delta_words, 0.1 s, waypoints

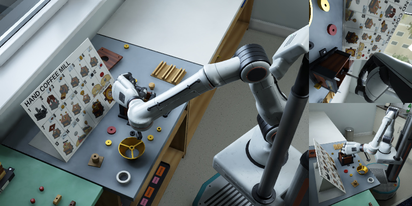R -79 1235 1205, 39 39 84, -91 0 42, 0, tips 24 53 155, 26 75 157, 9 64 91, -14 61 81, -31 59 73. Base. Camera 1389, 0 74 67, 100 1 0

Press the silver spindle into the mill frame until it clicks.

R down 4 away 1 tipaway 0 open 1t504525485i505477484m500500499r500501499l501499501 B500500500
